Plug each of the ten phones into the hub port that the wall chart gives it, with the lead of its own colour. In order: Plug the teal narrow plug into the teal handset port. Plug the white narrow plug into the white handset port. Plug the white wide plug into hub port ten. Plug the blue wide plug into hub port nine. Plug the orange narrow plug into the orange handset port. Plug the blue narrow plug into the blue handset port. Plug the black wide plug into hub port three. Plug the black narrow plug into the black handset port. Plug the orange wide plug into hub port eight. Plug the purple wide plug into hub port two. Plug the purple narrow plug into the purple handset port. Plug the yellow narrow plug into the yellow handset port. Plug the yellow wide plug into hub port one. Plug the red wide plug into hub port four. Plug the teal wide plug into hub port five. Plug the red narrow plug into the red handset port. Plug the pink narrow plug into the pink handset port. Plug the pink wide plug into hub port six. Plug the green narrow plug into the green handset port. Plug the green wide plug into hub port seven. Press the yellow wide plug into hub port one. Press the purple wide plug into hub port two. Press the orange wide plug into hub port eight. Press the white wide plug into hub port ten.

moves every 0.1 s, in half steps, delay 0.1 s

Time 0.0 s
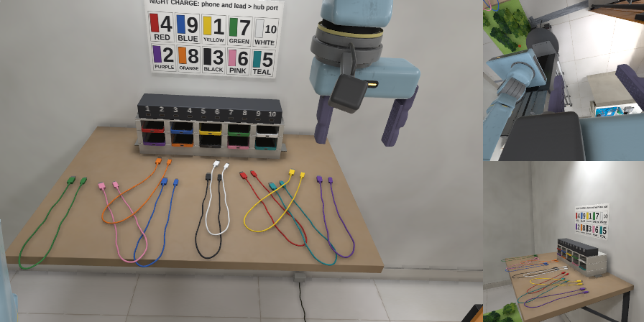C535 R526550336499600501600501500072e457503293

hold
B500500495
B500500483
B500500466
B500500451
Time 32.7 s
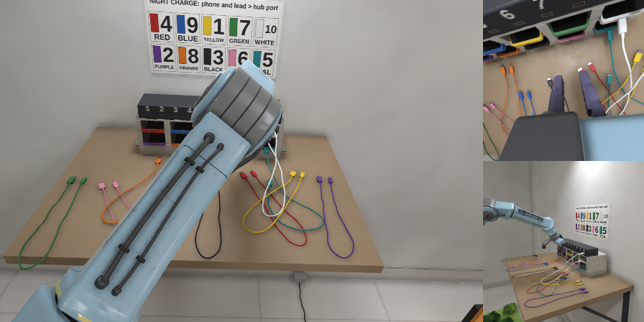C535 R497616455499586551600501499023e500550350

R408528452477500500500
R411528452476500502500e461480508
R409530450474500500500e461486511
R409528450476500499500e459486514
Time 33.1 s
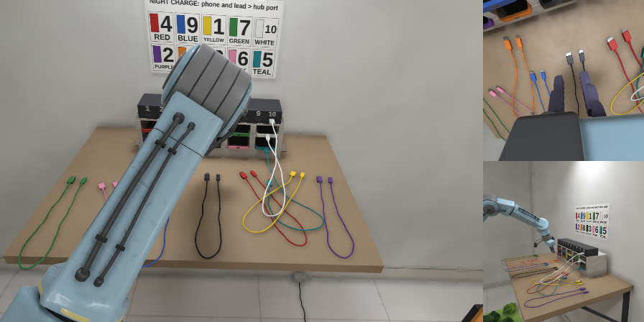C535 R480622446499593537600501498023e491544352

R411528452477500500500
R417526457479500501500
R432522463482500501500
R451514472487500500500
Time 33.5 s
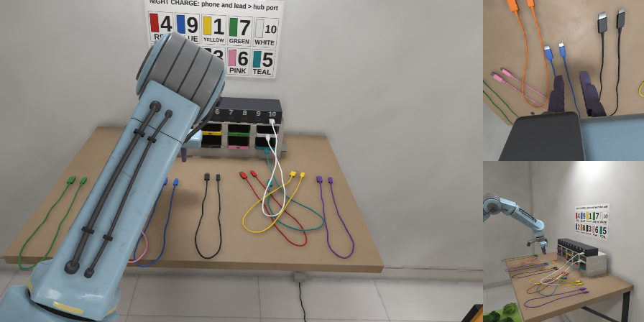C535 R459628434499598519600501498023e482541355

R471510482493500500500
R488504493496500499500
hold
hold
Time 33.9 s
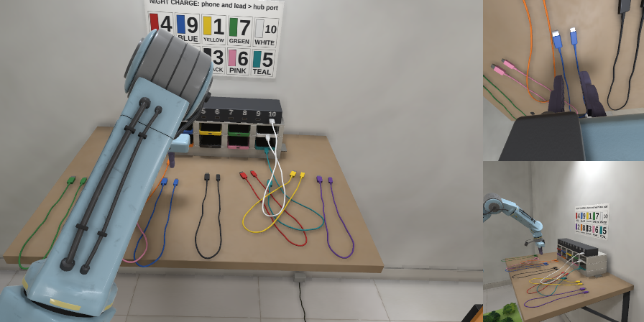C535 R453630431500599514600501497023e478541357

hold
hold
R500508507509500502483
R501518516518500499500
R502532527531500499500e507506500
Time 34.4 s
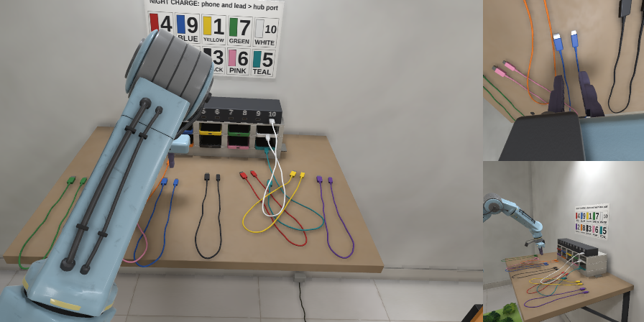C535 R453631432499598518600501497017e478541357

R500538536541500499500e503506502
R502532527534500501500
R498518516522500501500
R500512510514500501500
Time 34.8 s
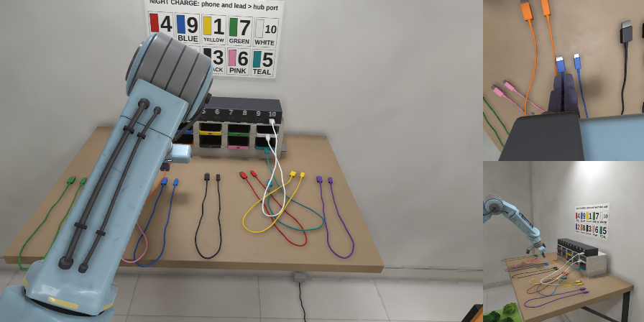C535 R453638439500591541600501498002e478542357

R501512511513500500500
R500512510513500500500
R498512509511500499500
R503510510511502499500e464496508
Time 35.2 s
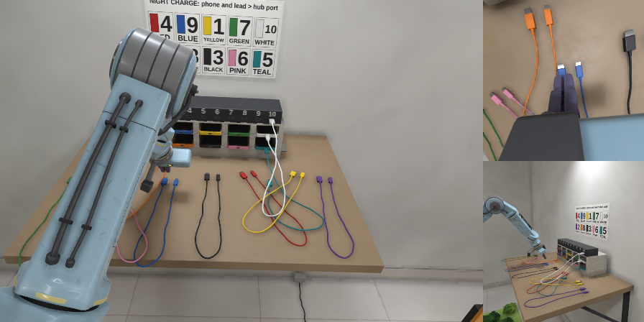C535 R454641441500587550600501498002e472541359

R503510512513502500500e464498508
R501512508512500501500e468500508
R497524513510500500500e503520515
R499536524510500500500e540544523
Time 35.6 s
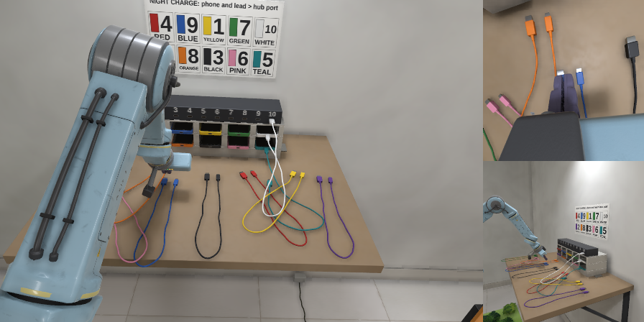C535 R454643443501582557600501498002e465541361

R504536528e540548523
R500526523e518536519
R497518513e503520512
R500512510500500500521e501512508
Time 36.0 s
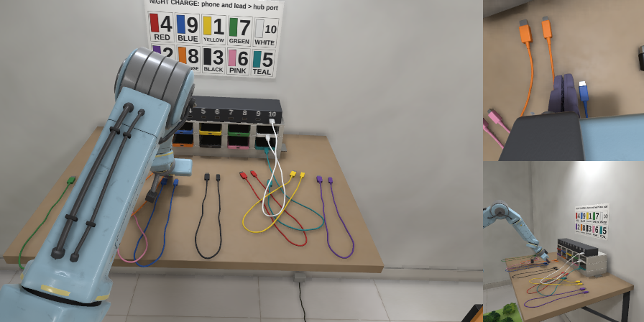C535 R454650448501580560600501498002e471549365

Re500506503
hold
hold
hold
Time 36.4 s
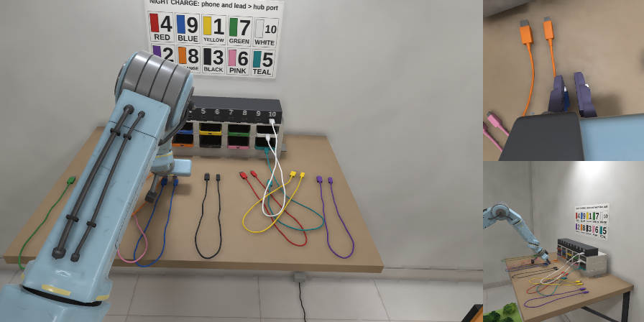C535 R453651449500580560600501498021e470551366

hold
hold
R489502501
R472502501
R472502501
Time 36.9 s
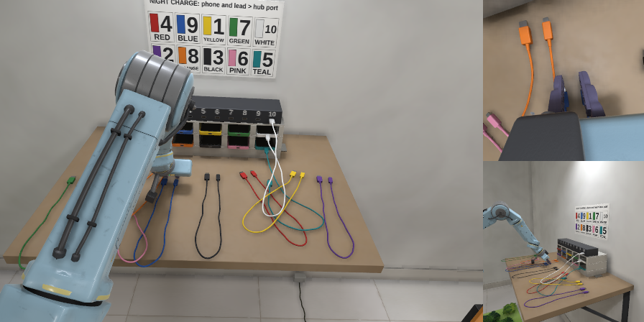C535 R453651449501580560600501497023e470551366

R483502499502500501500
R494502488
R498504473e516492492
R499504462
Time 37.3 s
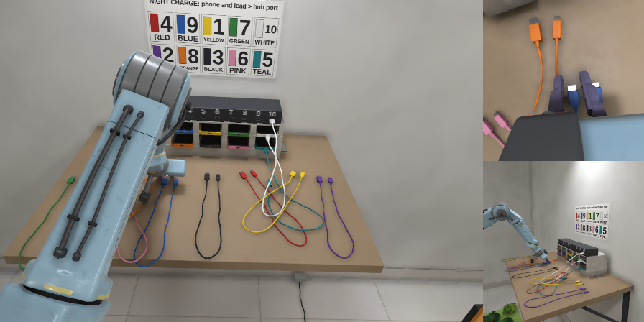C535 R449651448501579561600501497023e470551366

R500506454
R501506466
R501506483496500502477
hold
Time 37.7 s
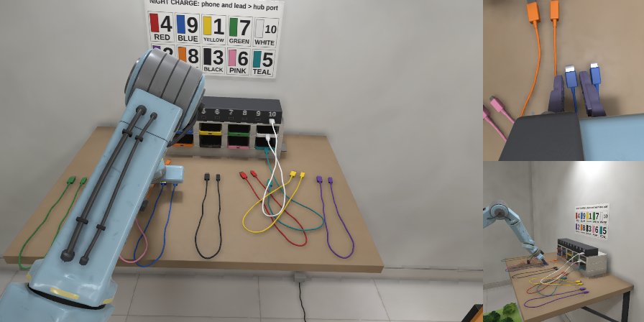C535 R449651442501578563600500498023e475549364

hold
hold
hold
hold
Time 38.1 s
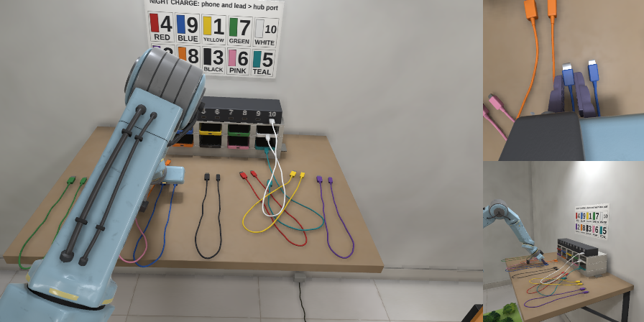C535 R449651441501579562600501498015e475549364

R497488498497500500500
R498472499
R508460503
R520462507
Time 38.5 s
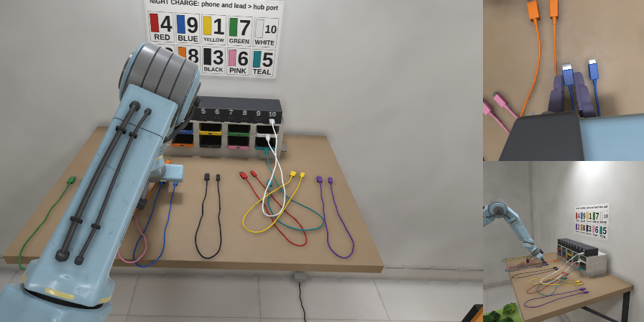C535 R449648440501579561600501498015e473546362

R544460519
R563460526
R562464525e473478489
R548472519e455484496
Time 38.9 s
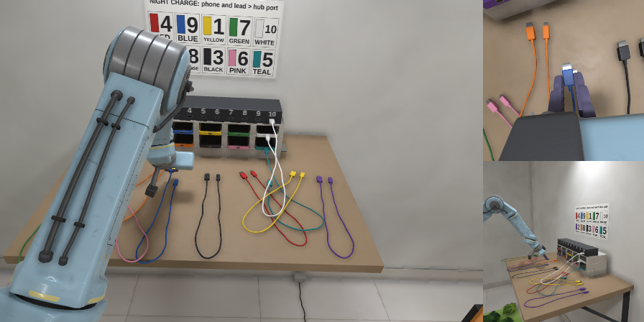C535 R458640444501580560600501498015e470540359

R539478518501500498500e436488504
R543474520503500500500e435492506
R554466521e448498505
R573458526e468506508
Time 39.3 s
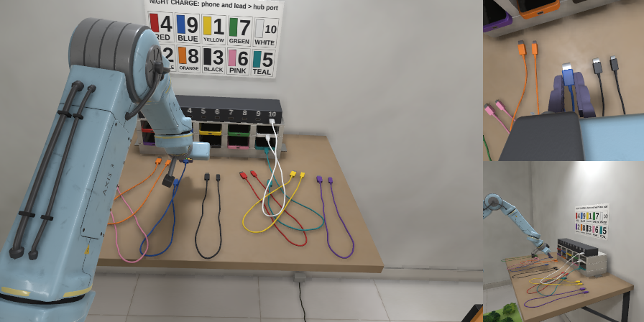C535 R467635448500579561600501498015e459537359

R587454531500500500500e491512511
R589452536
R590452537
R589452536
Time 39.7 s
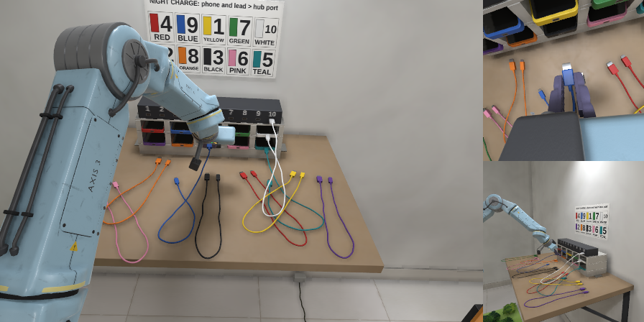C535 R485625454500579562600501499015e456540361

R589452536
R592456535503498500500
R584462532
R572470528
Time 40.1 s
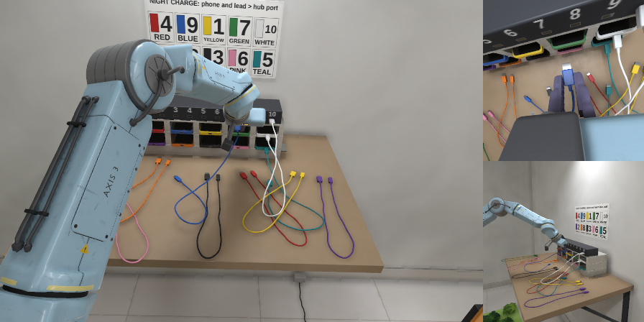C535 R504614462500579562600501499015e465547365

R550488523
R531514516
R513528513
R505526514
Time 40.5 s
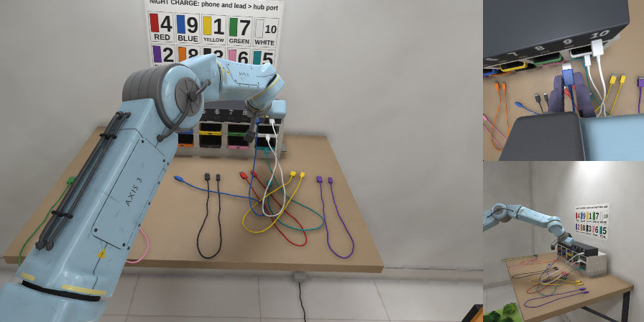C535 R516611466499578562600501500015e473555368

R501518511
R501508506
hold
R500500500
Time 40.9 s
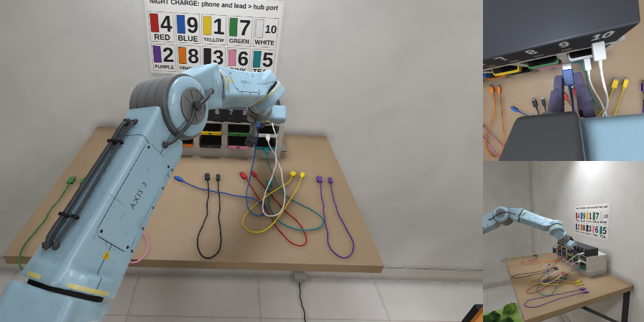C535 R517616469499578563600501500015e474559370

hold
hold
R501500511
R504500521
R504502521
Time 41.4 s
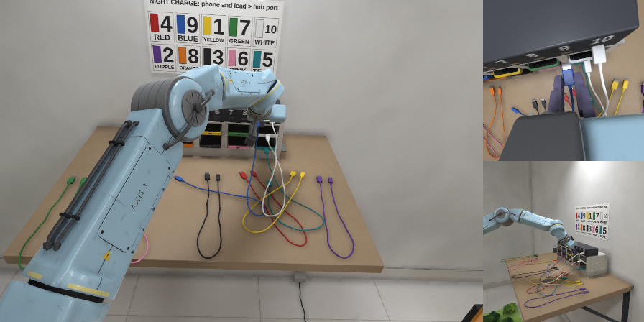C535 R517616470499578563600501500015e475560370

R501500516
R501500516
R501502518
R500502520
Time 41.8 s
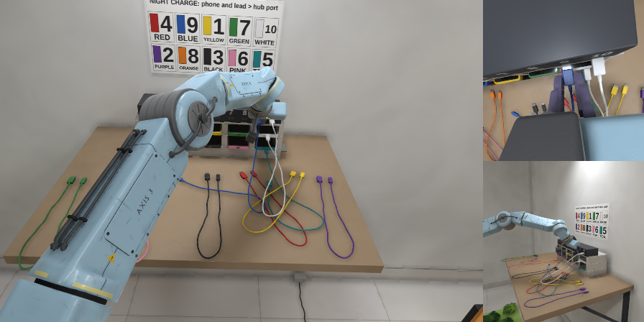C535 R518616474499578563600501500015e477566372

R499502524
R499502522
hold
hold
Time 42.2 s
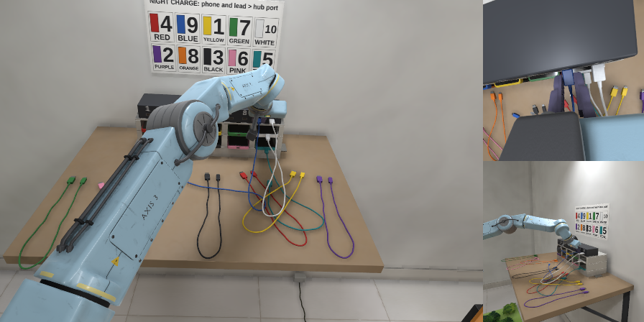C535 R518616476499579562600501499015e479571373

R498502516
R497502520
hold
hold
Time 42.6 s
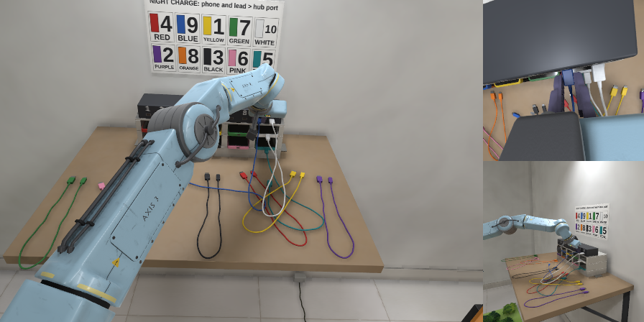C535 R518616476499579561600502499015e479573374

hold
hold
R499502512
R499500502507500500510
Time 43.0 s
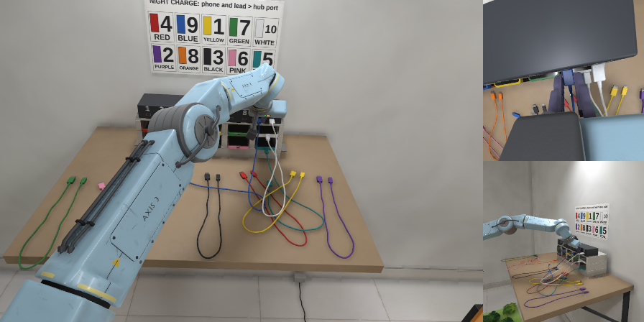C535 R518616476499579561600502499015e479573374

R500500500506500499508
hold
hold
hold
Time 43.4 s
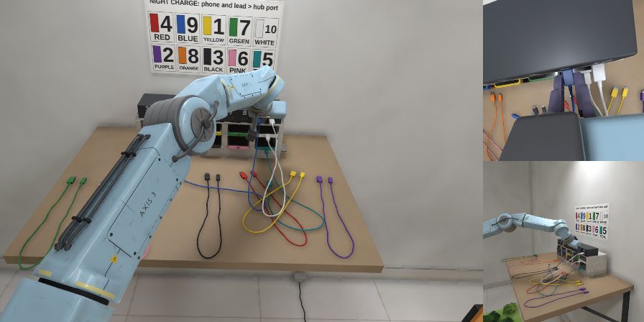C535 R518616476500578563600501499015e478569373

hold
hold
hold
R500498497
R497488490
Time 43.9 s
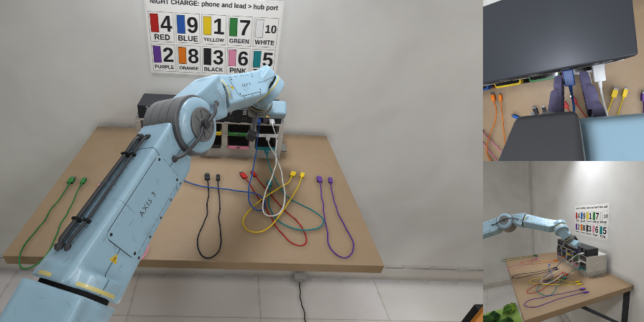C535 R518616476499578563600501499023e478569373

R495474481
R490458460497500500500
R488448437493500500500e475408460
R484448419490500500500
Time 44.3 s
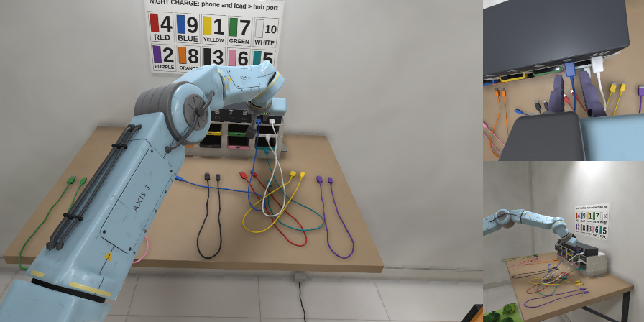C535 R516611471499578562600501499023e474560370

R479456413487500500500
R475460410486498499500
R475460410486498499500
R478460410486500499500
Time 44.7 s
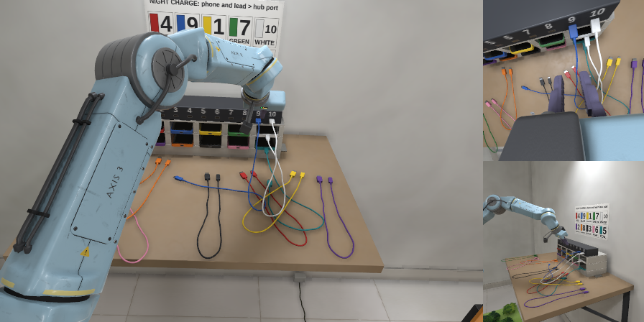C535 R512601453500583556600501500023e467540359

R477460412486500499500
R480464421486500499500
R484470432488500499500
R488480453492500501500
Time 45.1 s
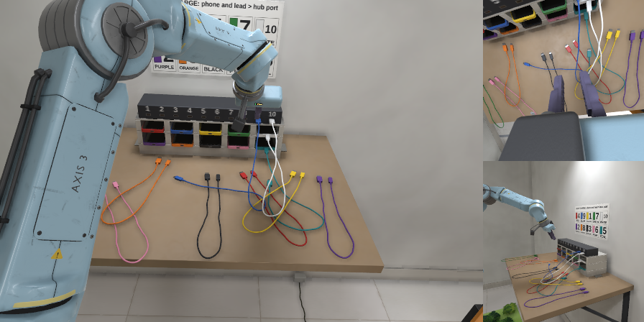C535 R507592434500588548600500499023e459526347

R494488472494500501500
R499496489
hold
R500500500
